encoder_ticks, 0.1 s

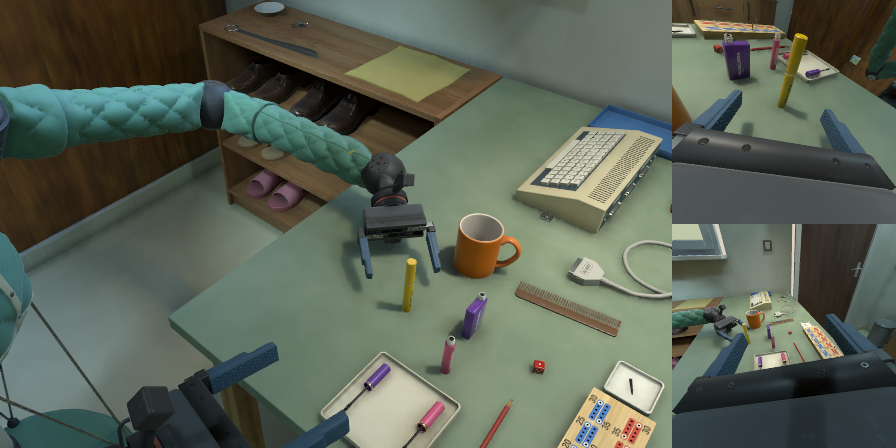R joints 26 41 3 135 -118 59 -5, 681 -274 292, 80 60 -7, 60 -77 21, 110. L joints 61 50 -66 97 -44 45 -69, 830 133 47, 12 -95 -28, -99 -12 0, 110. Torso joints 510. Camera 723 -579 759, -1 76 -65, 100 1 -1
2344,2511,2085,3587,707,2721,1997,110,2744,2622,1300,3148,1543,2557,1267,110,510

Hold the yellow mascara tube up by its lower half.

2345,2507,2085,3587,706,2724,2005,110,2744,2621,1299,3148,1542,2556,1268,110,510
